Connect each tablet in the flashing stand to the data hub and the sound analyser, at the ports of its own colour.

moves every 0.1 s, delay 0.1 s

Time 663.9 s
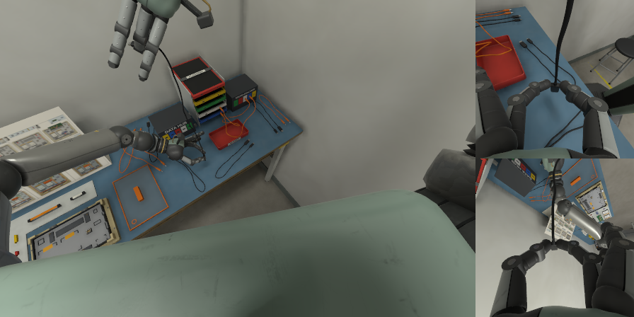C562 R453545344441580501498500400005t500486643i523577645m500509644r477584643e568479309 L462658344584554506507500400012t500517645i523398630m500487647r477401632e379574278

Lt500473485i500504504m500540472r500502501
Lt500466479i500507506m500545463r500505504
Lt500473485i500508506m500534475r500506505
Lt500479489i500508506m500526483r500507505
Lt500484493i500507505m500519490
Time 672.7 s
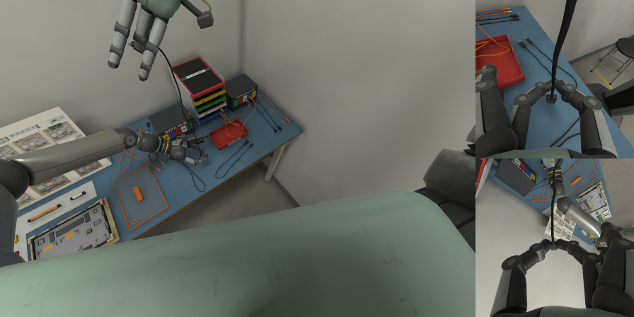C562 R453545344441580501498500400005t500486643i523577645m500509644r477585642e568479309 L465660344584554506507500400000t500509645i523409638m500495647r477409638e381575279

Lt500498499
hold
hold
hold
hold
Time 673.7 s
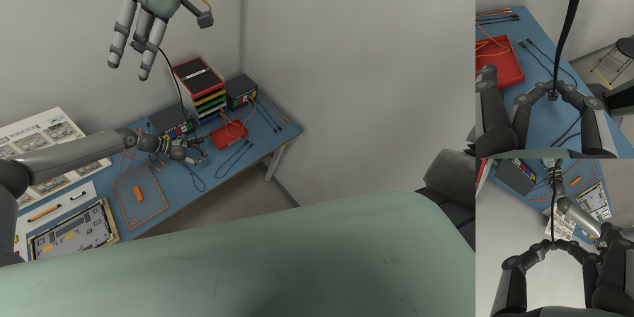C562 R453545344441580501498500400005t500486643i523577645m500509644r477585642e568479309 L465660344584554506507500400000t500510644i523409638m500496646r477409638e381575279

Lt500506500i500492494m500494499r500493495
Lt500515501i500489492m500481501
Lt500517501m500480501r500494495
Lt500513501
Lt500507500i500498498r500496497
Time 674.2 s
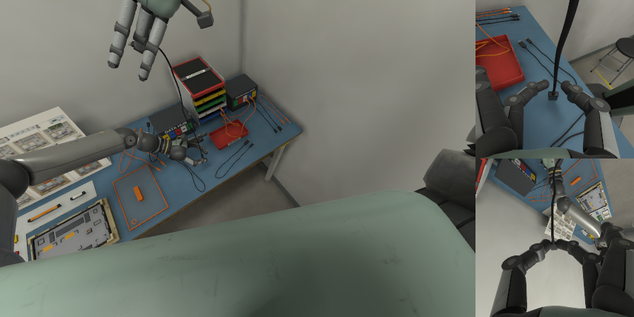C562 R453545344441580501498500400005t500486643i523577645m500509644r477585642e568479309 L465660344584554506507500400023t500521645i523399631m500481646r477403634e381575279

Lr500494494
Lt500501500i500499499m500499500r500496497
L497499499r500497497
L493499499
Rt500533480 L493499498r500499499
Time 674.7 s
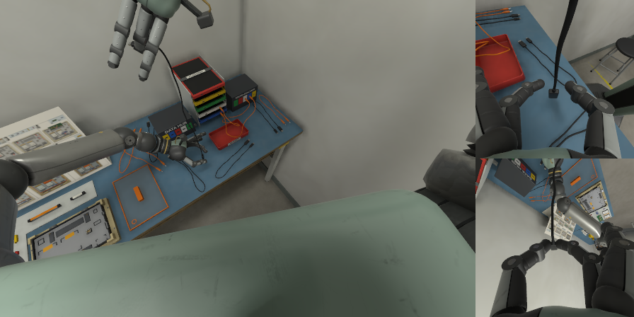C562 R453545344441580501498500400005t500486643i523577645m500509644r477586642e568479309 L463660344584554506507500400032t500526645i523397629m500476646r477398630e380575278

hold
hold
hold
L501500501t500498500m500502500
L499500502t500496499i500501501m500507498
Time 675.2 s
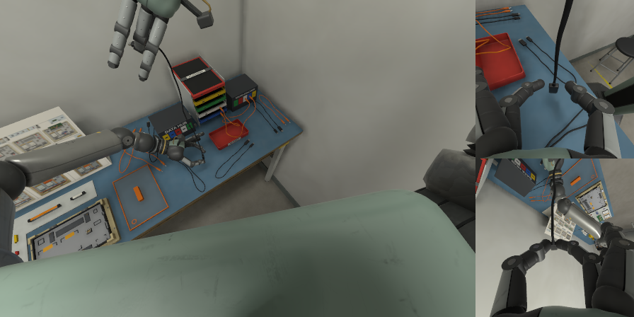C562 R453545344441580501498500400005t500486643i523577645m500509644r477586642e568479309 L462660344584554506507500400032t500526645i523397629m500476646r477398629e380575278

Lt500482494i500505504m500526490r500504504
Lt500498500i500501500m500501500r500499500
Lt500498501i500499499m500499502
Lt500494499i500499499m500509498r500500499
Lt500477489i500502502m500534481r500503502
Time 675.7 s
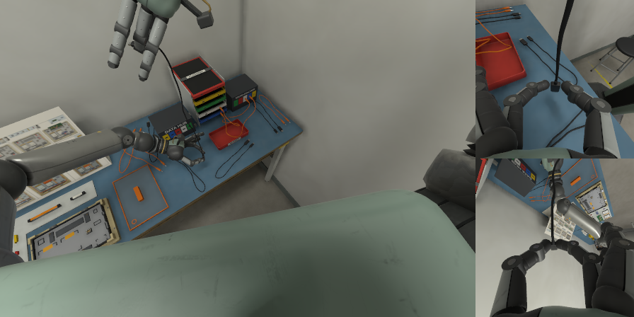C562 R453545344441580501498500400005t500486643i523577645m500509644r477586642e568479309 L461660345584554506507500400018t500520644i523398630m500483645r477398630e380575278

Lt500464478i500506505m500549461r500505504
Lt500464477i500506505m500546461r500506505
Li500506505m500546462r500505503
Li500506505r500503502
Li500507505r500503502
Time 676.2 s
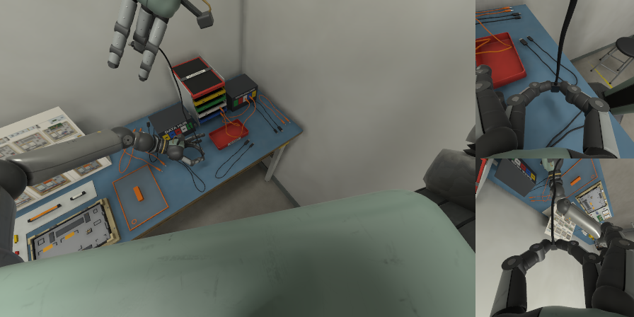C562 R453545344441580501498500400005t500486643i523577645m500509644r477586642e568479309 L461660345584554506507500400008t500515643i523405635m500489644r477409638e380575278

Li500507504m500547461r500506504
Li500507504
R502500499 Li500507504r500503502
R506503503 L499496498500500502500i500507504
R511508508 L497491497500500504500i500507504
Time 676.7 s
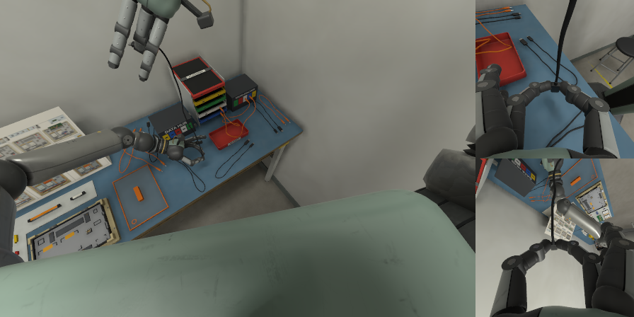C562 R453545344441580501498500400005t500486643i523577645m500509644r477586642e568479309 L461660345584554506507500400008t500515642i523415642m500489644r477414642e380575278

R518514514 L494485496500500506500
R523519519 L493482495500500507500
R528523524 L490477494500500509500
R532527527500501500500 L488473494500501511500
R533529528500503499500 L487470496503503514500
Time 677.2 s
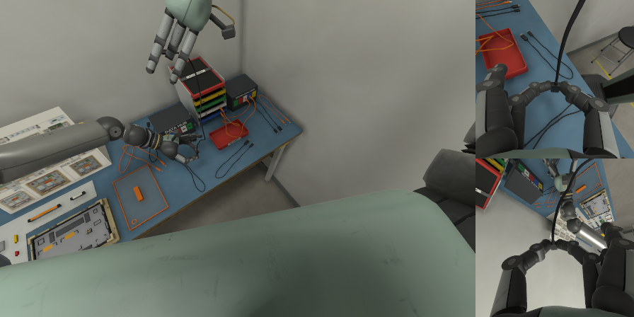C562 R464555355441580501498499400005t500486643i523577645m500509644r477586642e574484312 L456651342575565506507501400008t500515642i523421645m500489644r477414642e375567275

R533529528500506498500e513520513 L486468498507507516500e495466502
R532528528499510497500e513523515 L484465502513512518500e496463504
R530527527498514496500e509519513 L482463506518516520500e498463503
R527524523498517495500 L483464508521520521500
R522520518498519495500e500509507 L484466510522522521500
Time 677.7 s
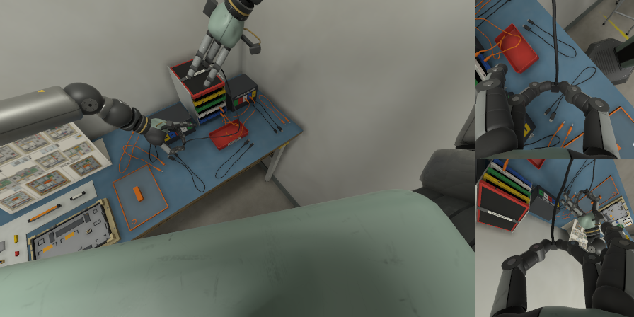C562 R480571371446583509480497402005t500486643i523577645m500509644r477586642e582494319 L446634343552585511484523404008t500515642i523421645m500489644r477414642e371549274

R519517515498520495500e499512508 L484468511521524521500
R518516515499520496500 L485468513519526523500
R518516516500520497500 L486469513516526524500
R519517516500520497500 L486470513514526525500
R519518516500519498500 L486471513512526527500e518468514
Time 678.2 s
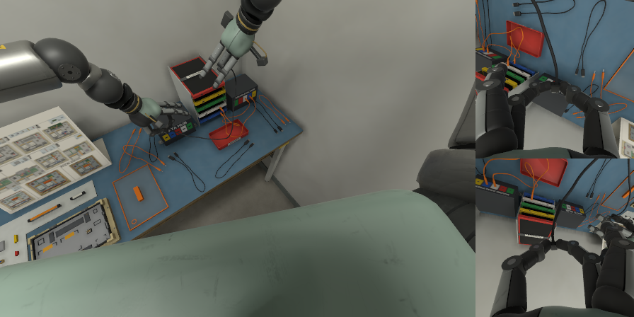C562 R491581381459588525445498416005t500486643i523577645m500509644r477586642e583499322 L436617351522594526431534436008t500515642i523421645m500489644r477414642e373533276

R517519517500516499500 L487474513510524528500e522468516
R515527519500504500500e501524513 L489490514508517527500e525479521
R512535522500490501500e504533516 L492510514508508524500e528493527
R507538521500476502500e504538517 L498529513508497516500e527508530
R501534516500469504500e499536516 L503541510508489508500e524521529
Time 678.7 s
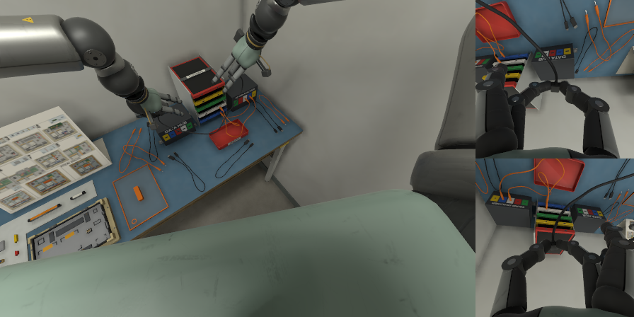C562 R498597393460588526441497419005t500486643i523577645m500509644r477586642e583508327 L429612360486591540406502465008t500515642i523421645m500489644r477414642e384520286

R499527511501472505500 L503544506507488503500e519527524
R498520506502477504500 L501542503506490501500e516527519
R498513502502484503500 L500536502505493500500
R498510501501490503500e493518507 L499533502503496500500
R499507501501494502500e494516506 L498531504502497500500
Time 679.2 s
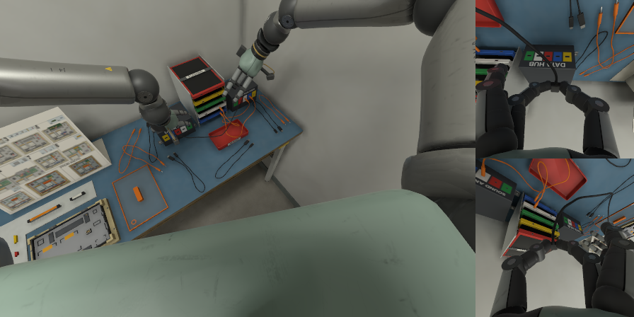C562 R497610397447584507481496402005t500486643i523577645m500509644r477586642e581521332 L430635363474585546414501449008t500515642i523421645m500489644r477414642e394533297

R500506500500497501500e495511504 L497532505
R500504500500499500500e495507503 L497531505
R500504499 L496530504
R500503498 L496530504
R500503497 L496531504
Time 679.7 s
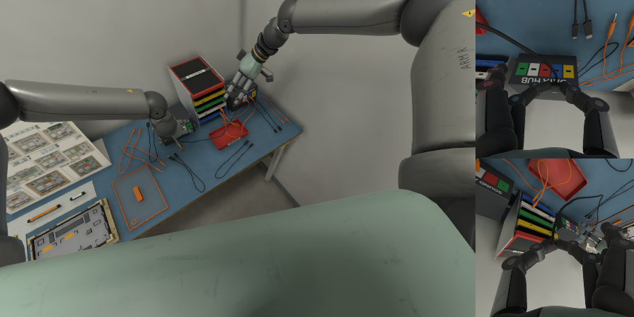C562 R497613398446584505485496401005t500486643i523577645m500509644r477587642e581526333 L428652366473585546415502447008t500515642i523421645m500489644r477414642e397544300

R500503498t500533479m500453455 L496530504e505528500
R500503499 L496528503e504527499
R500503499 L497521502500500500500e504519500
L499514501e505512501
L499506500
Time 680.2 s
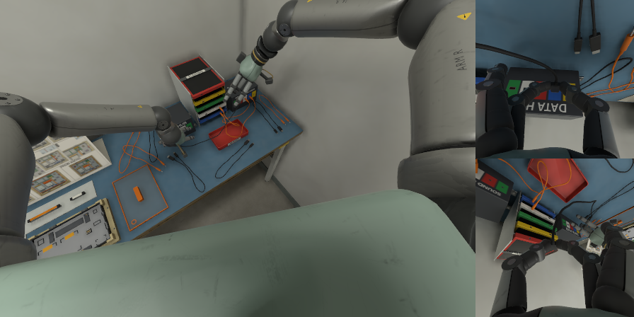C562 R497615398446584505485496401005t500486643i523577645m500509644r477587642e581527334 L426667369473585546415502447008t500515642i523421645m500489644r477414642e399556301

R501499498 L500501499
hold
hold
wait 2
R499499499 L499499499
hold
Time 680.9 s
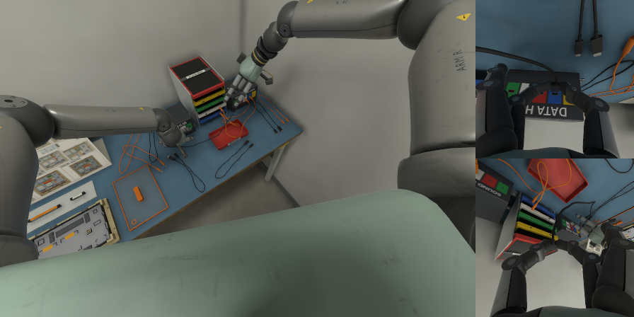C562 R497615398446584505485496401005t500486643i523577645m500509644r477587642e581528334 L426669369473585546415502447008t500515642i523421645m500489644r477414642e399558301

L499499499
hold
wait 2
L499499501501500501500
L498498503
L498499503501500501500
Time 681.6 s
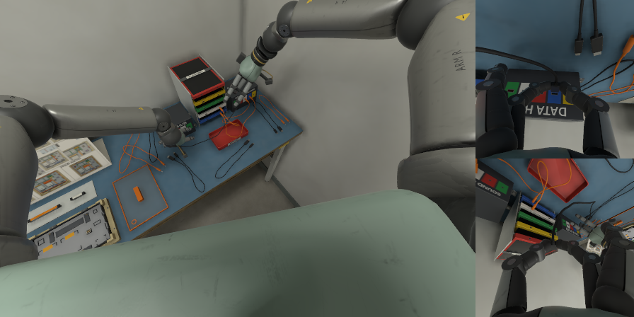C562 R497615398446584505485496401005t500486643i523577645m500509644r477587642e580528334 L425669370473584546415502447008t500515642i523421645m500489644r477414642e399558301

L498499503501500501500
L498500502501500501500
L498500502
L498500502
L498500502
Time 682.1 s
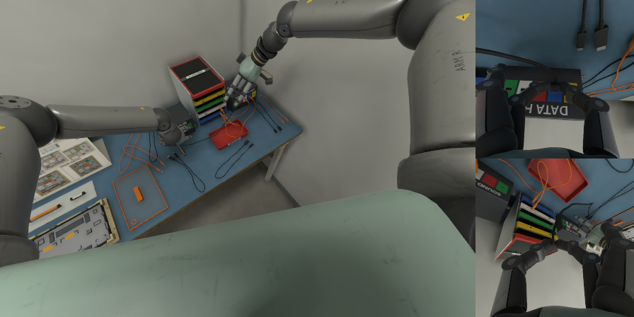C562 R497615398446584505485496401005t500486643i523577645m500509644r477587642e580528334 L424669372472583547415501447008t500515642i523421645m500489644r477414642e400558301

L498501502
L497501502
L497499502
L496498503
L496498503
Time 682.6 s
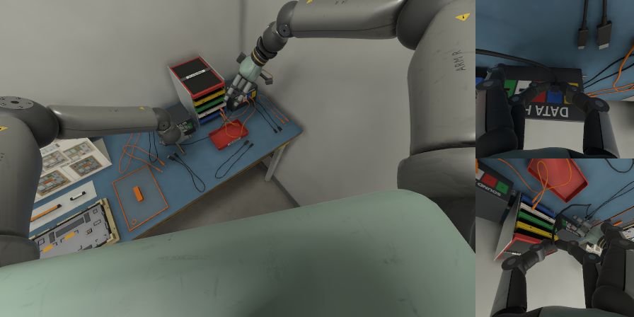C562 R497615398446584505485496401005t500486643i523577645m500509644r477587642e580528334 L423669373472583547415501447008t500515642i523421645m500489644r477414642e400559301

hold
L497498503
hold
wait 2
L495498504
L494498506
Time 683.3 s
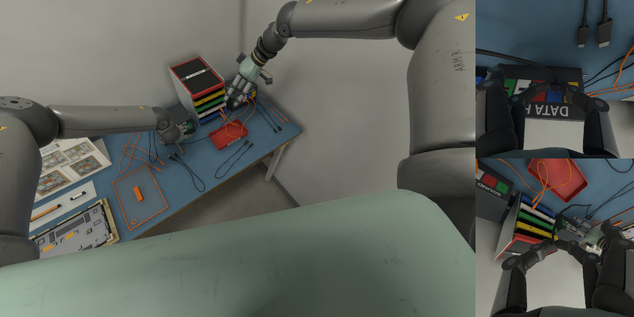C562 R497615398446584505485496401005t500486643i523577645m500509644r477587641e580528334 L423669374472584547415501447008t500515642i523421645m500489644r477414642e400559302

L493498507
L493497508t500467479
L493498508
L493498507
L492497507
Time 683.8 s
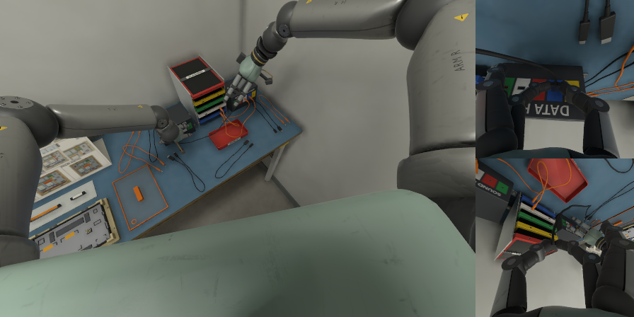C562 R497615398446584505485496401005t500486643i523577645m500509644r477587641e580528335 L422669375472584547415501448008t500515642i523421645m500489644r477414642e400559302

L491497508
hold
hold
L495498504
L497498502t500468481i500501500m500545464
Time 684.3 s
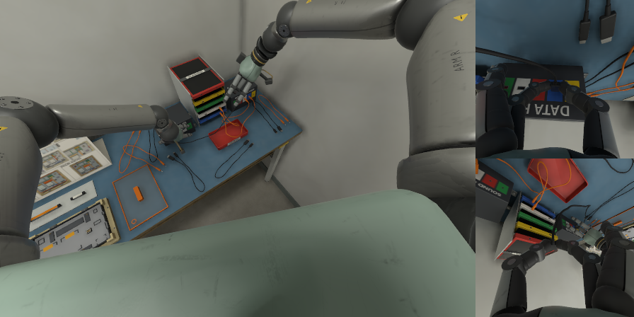C562 R497615398445584505485496401005t500486643i523577645m500509644r477587641e579528335 L421669376472584547415501448008t500515642i523421645m500489644r477414642e399559302

L498498501t500473485m500540472r500501501
L498497501t500478489i500503501m500534479r500502501
L499490499t500483493i500504502m500527486
L500482496t500489496i500504502m500519491r500501500e496488500
L503470493t500492498i500502501m500514494r500501500e495481500
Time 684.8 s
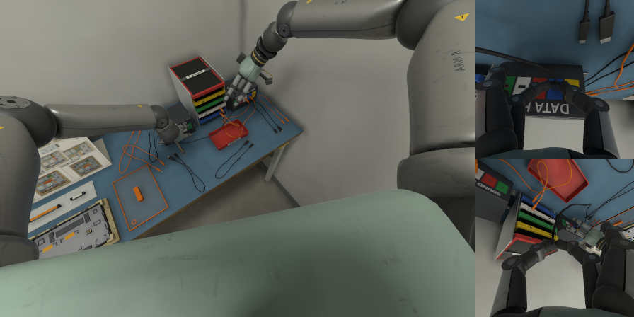C562 R497615398446584505485496401005t500486643i523577645m500509644r477587641e580528334 L422668374472584547415501447010t500515643i523424646m500488645r477416643e399558301

L507461488500500499500t500497500i500500499m500506498r500502501e492476498
L508461485t500509504i500478488m500486505r500486490
L507463487i500479488r500486490
R499500499 L504477493499500500500r500487491
Li500489491r500490492
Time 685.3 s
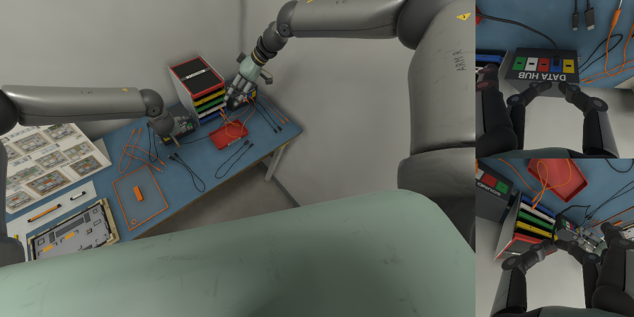C562 R497615398446584505485496401005t500486643i523577645m500509644r477587641e581528334 L426648369473584548415502448012t500516644i523408638m500486646r477406635e394546299

L500500499i500491493
hold
Li500496497
Lr500499499
hold
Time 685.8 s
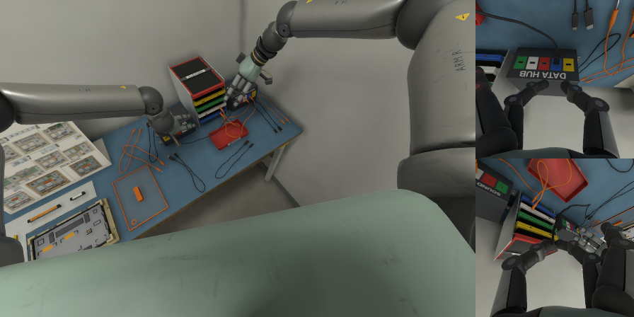C562 R497615398446584505485496401005t500486643i523577645m500509644r477587641e580528334 L426648369473584547415501448018t500518645i523397629m500483646r477398629e394545299

hold
L500499499
L501494497
R499500498 L502486495
R497503497500503500500 L502477493500502500500
R493507496500506499500 L501469491499504499500
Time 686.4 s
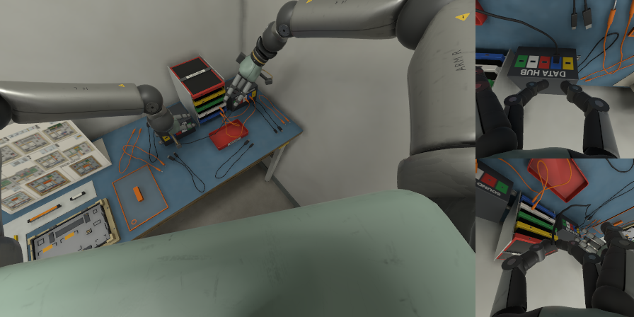C562 R496615398446584505485496401005t500486643i523577645m500509644r477587641e580528334 L426645368473584547415501448018t500518645i523397629m500483646r477398629e394544298

R485516493500512499500 L496464490499508499500
R475526491500520498500 L489460491498512500500e477474478
R469536489500525498500 L483460493498516500500e472476471
R465539489501527500500 L479463496499518500500e470482466
R466541491501526501500 L480469497500518500500e473487466
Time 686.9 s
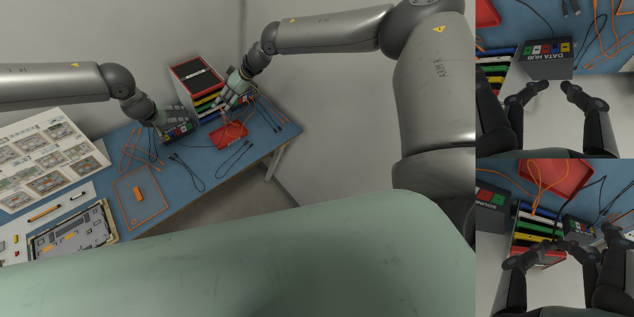C562 R487627395451585519458496410005t500486643i523577645m500509644r477587641e576534336 L422626364482585549407501464018t500518645i523397629m500483646r477398629e382532287

R470541493502523502500 L483473497500516501500e479491471
R477536497502518502500 L488479498500511501500
R484533499501512501500 L493484499500508500500
R489531501501508501500 L496488499500506500500
R491530502501506501500 L497491498500504500500
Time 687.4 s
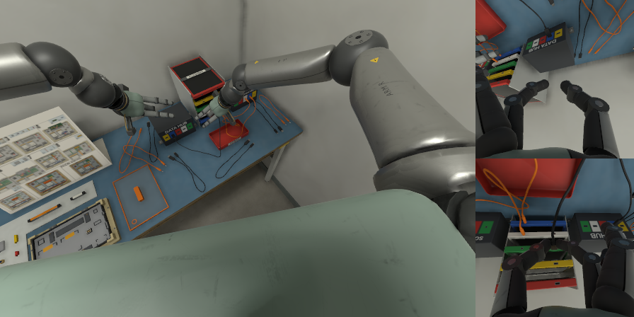C562 R473648393461584537427496432005t500486643i523577645m500509644r477587641e562550338 L415613363495585552401500490018t500518645i523397629m500483646r477398629e372527273

R492530504501505500500e477522496 L498494498500503500500
R492529505501503500500e476522495 L499496499
R494528505e477523495
R496528505
R498523505 L502499499500500501500
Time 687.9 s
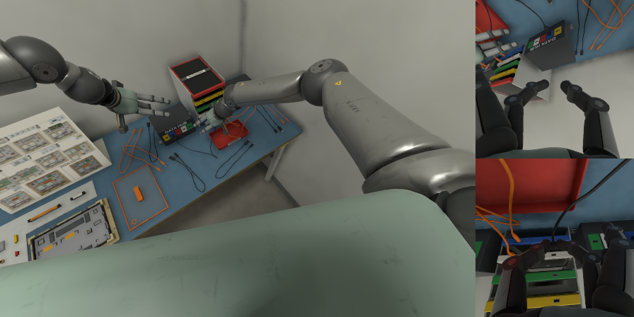C562 R467665396464584541422497438005t500486643i523577645m500509644r477587641e550563336 L413611363498586552400501495018t500518645i523397629m500483646r477398629e371527270

R499516503
R500508501
R500502499
hold
hold
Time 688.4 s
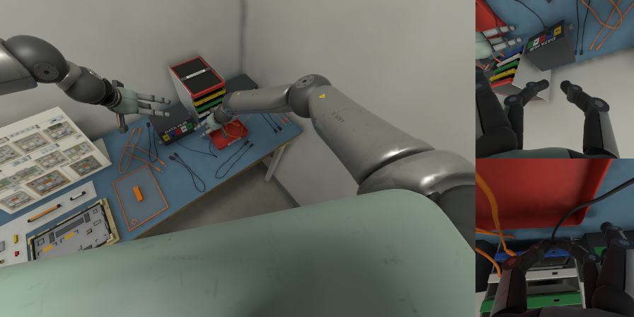C562 R466674397463583541422497438005t500486643i523577645m500509644r477587641e545569334 L413611363497586552400500495018t500518645i523397629m500483646r477398629e371527270

L501499499
hold
R502499499
R503499500 L502499499
hold
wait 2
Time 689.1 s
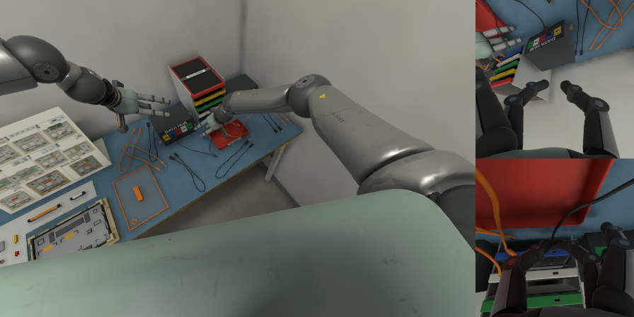C562 R466674398463583541422497437005t500486643i523577645m500509644r477587641e546569334 L413611363497586552400500495018t500518645i523397629m500483646r477398629e371527270

R500498501
R499498503500501501500
R498498503501501501500
R498498503501500501500
R498498503 L502498498
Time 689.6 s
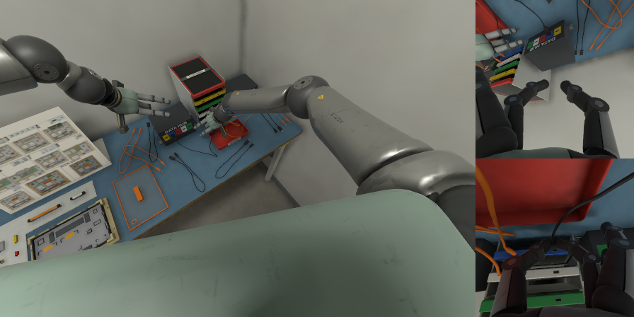C562 R465673399463583542422496438005t500486643i523577645m500509644r477587641e545570333 L413611363497586552400500495018t500518645i523397629m500483646r477398629e371527270

R498499503
R498500503
R499501503 L501499499
R499501503m500453456
R499500502
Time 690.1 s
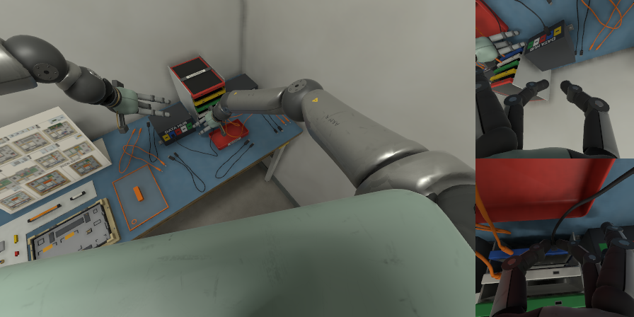C562 R464674402463583542422496438005t500486643i523577645m500509644r477587641e541571332 L414611362497586552400500495018t500518645i523397629m500483646r477398629e371527270

R499498502
R499497503
R499497503
R498496503
hold
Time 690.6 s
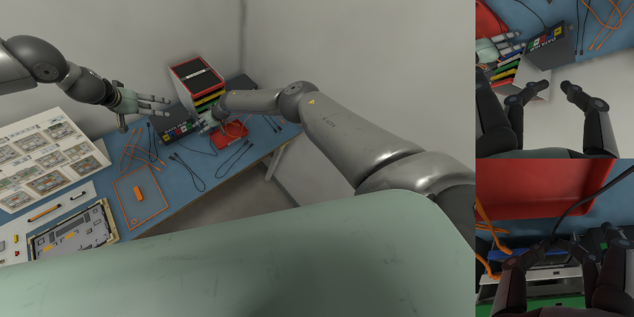C562 R463674403463583542422496438005t500486643i523577645m500509644r477587641e539572332 L413611363497585552400500495018t500518645i523397629m500483646r477398629e370527270

hold
hold
R497497505
R495496508
R495495508
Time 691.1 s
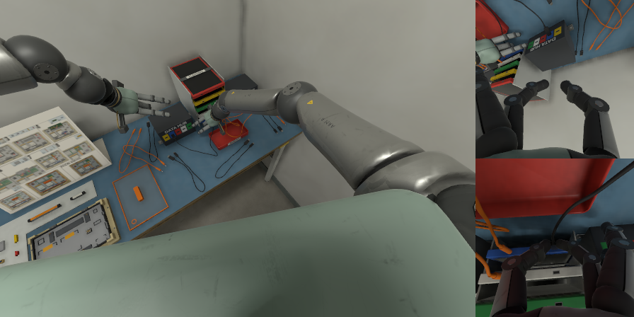C562 R462674404463583542422496438005t500486643i523577645m500509644r477587641e538572332 L413611363497586552400500495018t500518645i523397629m500483646r477398629e370527271

R495495507
R495495509
R494495510t500534477m500454460
R494494510
R494494510
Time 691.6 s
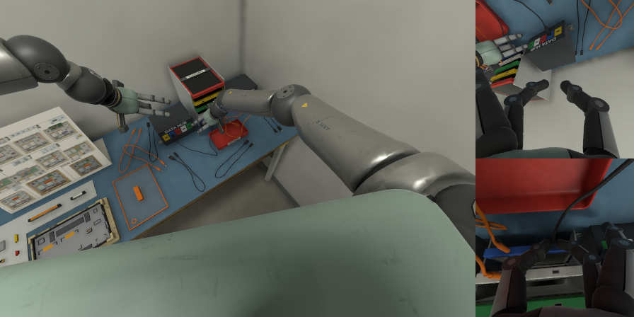C562 R461674405463583541422496437005t500486643i523577645m500509644r477588641e534573331 L413610363497585552400500495018t500518645i523397629m500483646r477398629e370527271

R495494508
hold
hold
hold
hold
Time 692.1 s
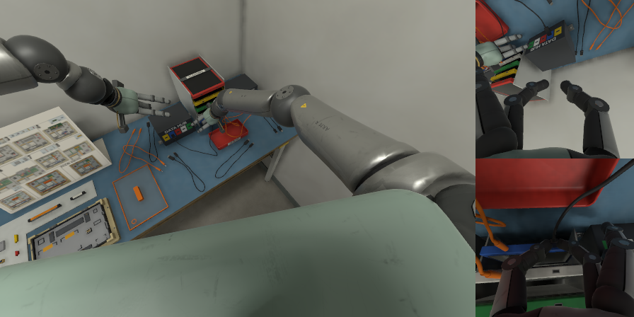C562 R461674406462583540424496435005t500487642i523577645m500510644r477589640e534573331 L413610363497586552400500495018t500518645i523397629m500483646r477398629e370527271

hold
L500500500
R496495504
R498497502
R499498501t500518491m500471483r500501499
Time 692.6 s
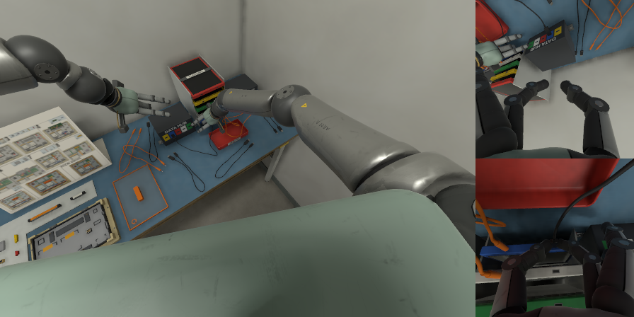C562 R461674405462583541424496435005t500487642i523577645m500510644r477589640e534573331 L413611363497586552400500495018t500518645i523397629m500483646r477398629e370527271

R499498501t500501500m500499500r500501500
R500495499t500501500
R502489496t500501500
R505481492m500497499r500501499
R509473488t500502499i500502499m500498499r500503498
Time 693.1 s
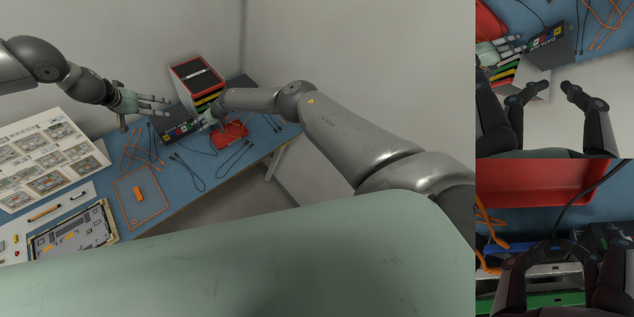C562 R462671404462583542423496437007t500486643i523577645m500511645r477589640e539571331 L414611363497586552400500495018t500518645i523397629m500483646r477398629e371527270

R512469485t500499500i500508496m500502500r500504498e523472511
R512467484499500499500t500498501i500516491m500504501r500508494e520473509
R512466486t500497502i500515492m500505502r500508493e521474506
R512465489i500516490r500504496e519476505
R512461493t500498501i500511492m500503501r500504496e517474504
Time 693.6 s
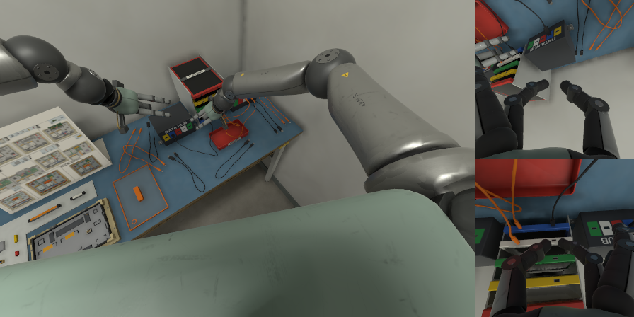C562 R467654397463583542422497438011t500485644i523592637m500513646r477594636e552557337 L414611363497586552400500495018t500518645i523397629m500483646r477398629e370527270

R513456497i500507494
R513452500499500500500i500504496r500505496
R513448504
R513451505
R512452505e510471497
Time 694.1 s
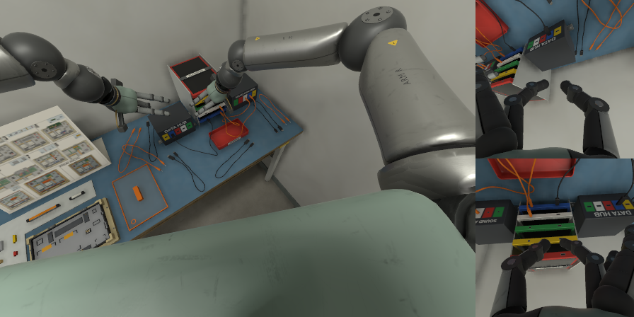C562 R474628397463583541422496437014t500484644i523602629m500515646r477596635e563540338 L413610363497586552400500495018t500518645i523397629m500483646r477398629e370526270

R511457504r500504497
R509464504
R507473502r500504497
R505481501r500504496
R504489500
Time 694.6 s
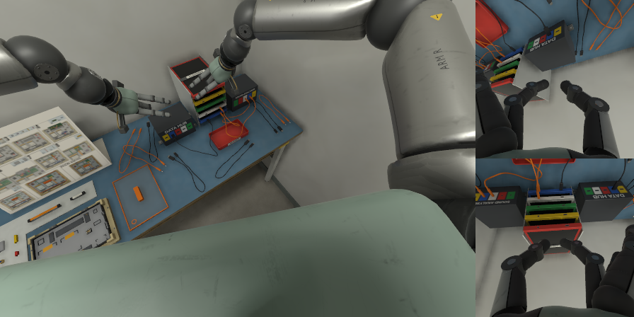C562 R478610400463583541422496437014t500484644i523602629m500515646r477600632e569529337 L414611363497586552400500495018t500518645i523397629m500483646r477398629e371527270

Rr500503497
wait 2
R501499499
hold
Rr500504496 Lt500509503m500492503
R501499499 Lt500526506m500473505
Lt500543504m500455503
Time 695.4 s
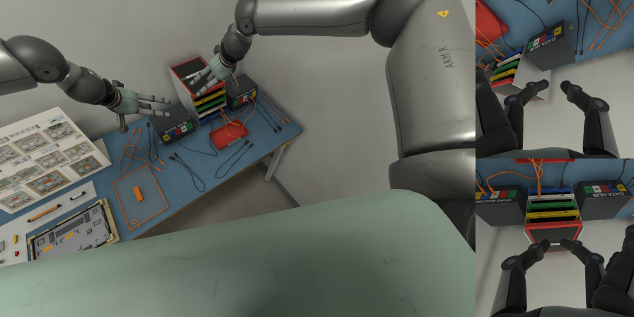C562 R479608400463583541422496437014t500484644i523602629m500515646r477600632e570528336 L414611363497586552400500495020t500520645i523397629m500482647r477398629e371527270

Lt500548499m500452498
Lt500536496m500466495
Lt500523494
hold
hold
